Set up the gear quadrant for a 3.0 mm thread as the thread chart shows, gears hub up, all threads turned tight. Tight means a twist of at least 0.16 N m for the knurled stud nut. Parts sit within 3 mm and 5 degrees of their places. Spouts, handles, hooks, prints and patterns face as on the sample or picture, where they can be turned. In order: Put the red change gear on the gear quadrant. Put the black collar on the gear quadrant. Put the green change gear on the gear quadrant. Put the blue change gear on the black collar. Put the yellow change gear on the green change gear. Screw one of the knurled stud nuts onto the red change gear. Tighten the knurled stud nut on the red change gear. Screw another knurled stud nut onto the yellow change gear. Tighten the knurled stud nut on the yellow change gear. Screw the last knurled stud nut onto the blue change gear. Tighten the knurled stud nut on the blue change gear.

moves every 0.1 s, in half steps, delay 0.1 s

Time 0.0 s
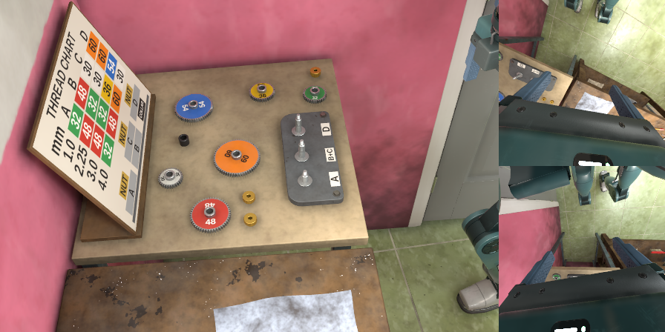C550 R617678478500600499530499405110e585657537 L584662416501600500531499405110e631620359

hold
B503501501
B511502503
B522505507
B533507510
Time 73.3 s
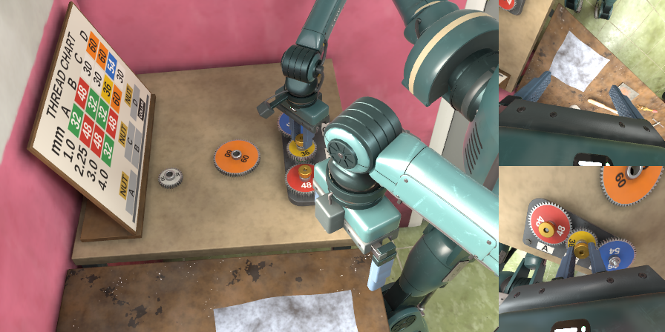C550 R513728460500600500448500585025e549642517 L522662351501600500547499412110e578620303

R498502499501612502500
R498502499500610500500e501508504
R498502499500612500500
R498502499500612500500
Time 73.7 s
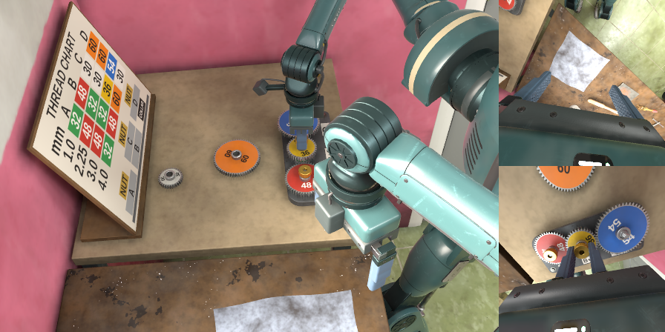C550 R513728459501600500524500597025e549643517 L522662351501600500547499412110e578620303

R498502499500614500490
R498502499500612500500
R498502499500610500500
R498502501500610500500
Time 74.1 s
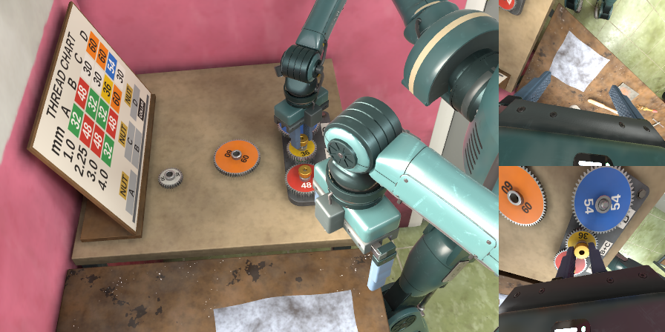C550 R513728459501600500587500550025e549643517 L522662351501600500547499412110e578620303

R498502501500612500500
R498502501500602500500
R498502499500580500510
R498502499500528500507
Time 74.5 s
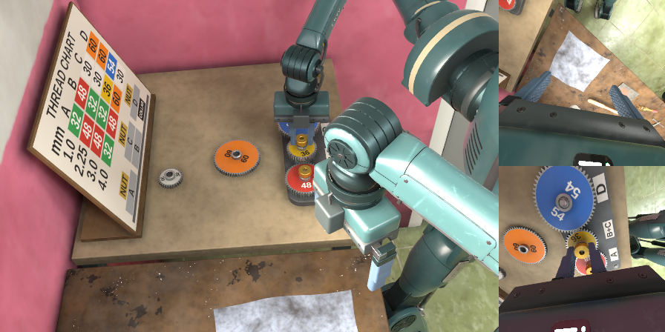C550 R513728459500600500598500482027e549642517 L522662351501600500547499412110e578620303

R498502501500474500500
R500500500500430500500e501506502
R500500500500404500500
R500500500500394500500
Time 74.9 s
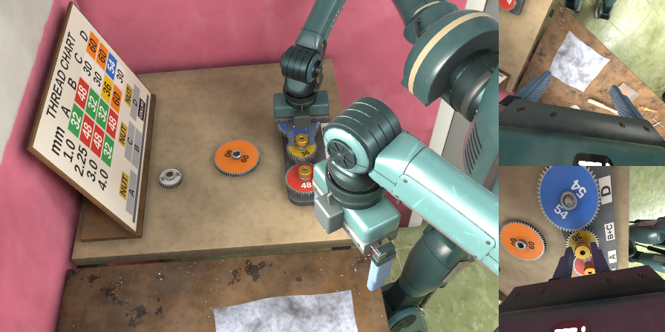C550 R512728459500600500598500521032e549643517 L522662351501600500547499412110e578620303

R501500502500390500500
R500500500500392500500
R500500500500392500500
R500500500500390500500
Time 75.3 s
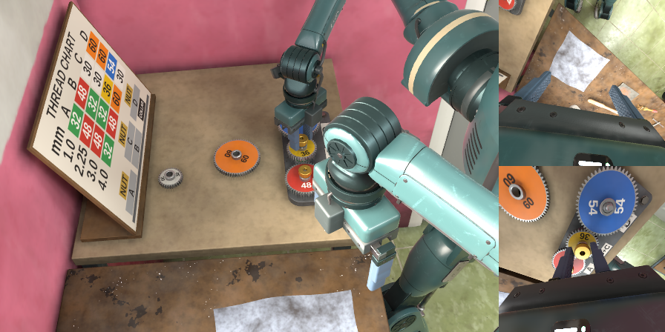C550 R513728459501600500555500583032e549643517 L522662351501600500547499412110e578620303

R500498500500390500500
R500500500500390500500
R500500500500390500500
R500500500500390500500
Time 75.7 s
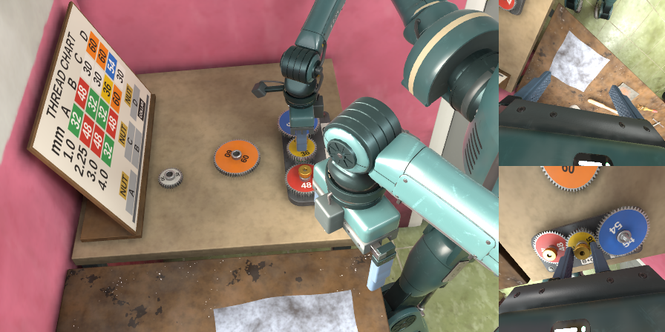C550 R512728459500600500480500598032e549643517 L522662351501600500547499412110e578620303

R500500500500392500500e501504502
R500500500500390500500
R500500500500390500500
R500500500500392500500
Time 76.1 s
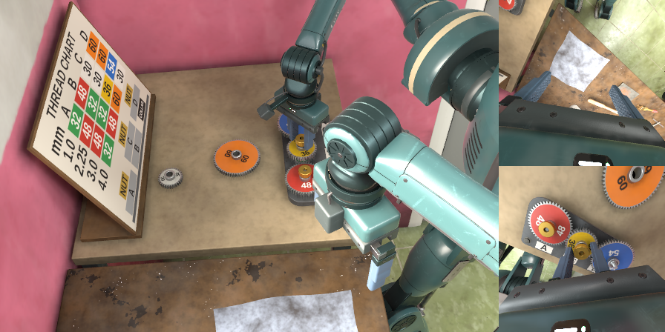C550 R512728459500600501417500555032e549643517 L522662351501600500547499412110e578620303

R500500500500392500500
R500500500500392500500
R500500500500390500500
R500500500500390500500
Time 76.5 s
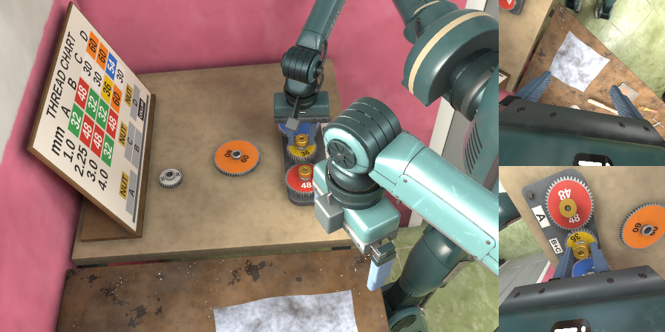C550 R512728459499600500402500481032e549642517 L522662351501600500547499412110e578620303

R500500500500390500500
R500500500499390498500e503504503
R500500500499392498500
R500500500500402500500
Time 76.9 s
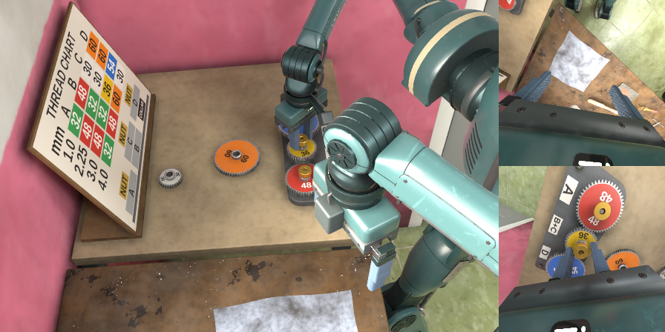C550 R512728459500600500444500417032e549642517 L522662351501600500547499412110e578620303

R500500500500418500485
R500500500500470500500
R500500500500526500500
R499500498500574500500
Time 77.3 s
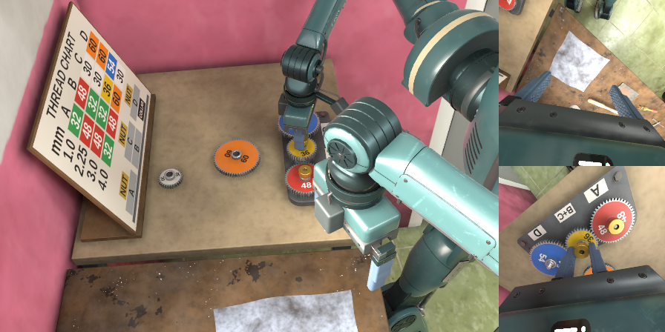C550 R513728460500600500466500406026e549642517 L522662351501600500547499412110e578620303

R499502498500602500500
R499502498500616500500
R499502498500618500500
R499502498500618500500
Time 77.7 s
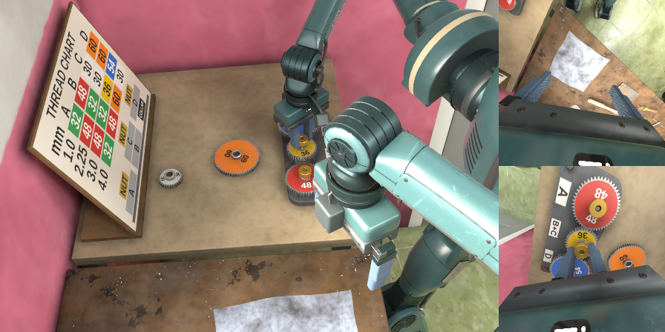C550 R513728460500600500410500457026e549642517 L522662351501600500547499412110e578620303

R499502498498616501500
R497502497499616502500e501508502
R497502497501618502500
R498500499500618500500
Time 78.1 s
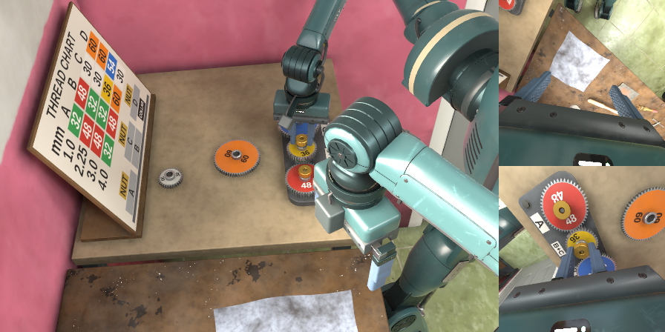C550 R513728459500600500407500538025e549643517 L522662351501600500547499412110e578620303

R498500501500618500500
R498500501500618500500
R498500501500616500500
R498500501501616502500
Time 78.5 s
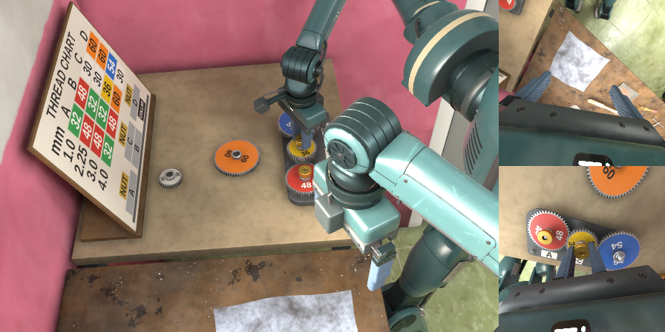C550 R513728459500600500466500594025e549643517 L522662351501600500547499412110e578620303

R498500501501616502500
R498502501500618500500
R498502501500618500500e501508502
R498502499500616500500
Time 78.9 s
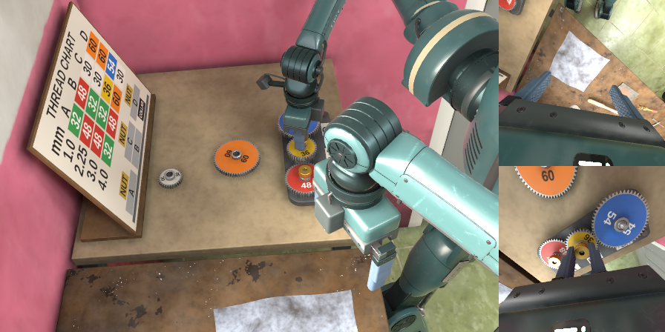C550 R513728460501600500547500588025e549643517 L522662351501600500547499412110e578620303

R498502499500616500500
R498502499501618502500
R498502499500616500500
R498502499500618500500
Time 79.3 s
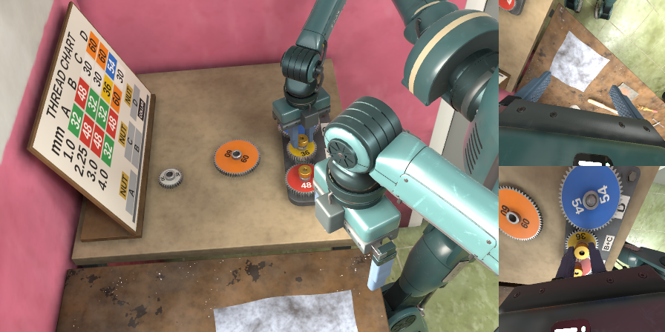C550 R513728460501600500597499525025e549643517 L522662351501600500547499412110e578620303

R498502499500610500500
R498502499500570500500
R498500499500528500500
hold
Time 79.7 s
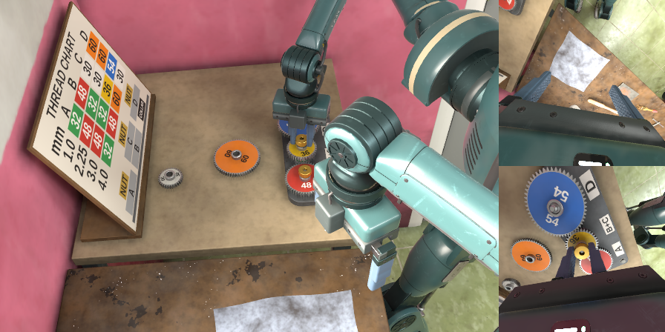C550 R513728460501600500596499472025e549643517 L522662351501600500547499412110e578620303

hold
R500500500500500500500
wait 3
R498500499500476500510
R498500499500452500507
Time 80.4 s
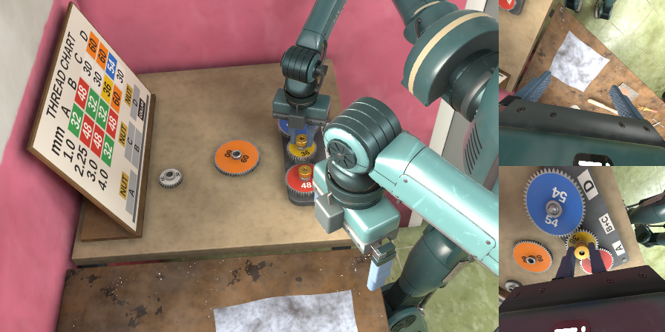C550 R513728460501600500596499473025e549643517 L522662351501600500547499412110e578620303

R498502501500424500500
R500500500500406500500
R500500500500394500500
R500500500500394500500
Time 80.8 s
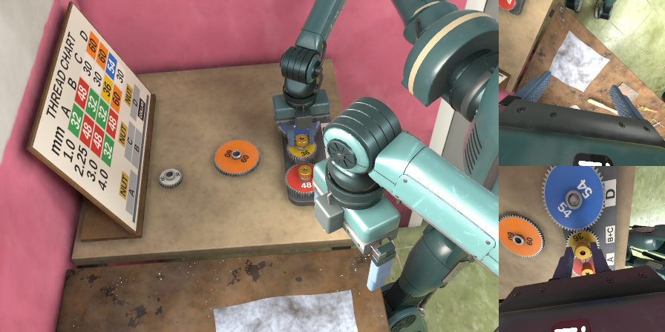C550 R512728459500600500595500530032e549643517 L522662351501600500547499412110e578620303

R500500500500394500500
R500500500500392500500
R502500499500394500500
R500500500500394500500
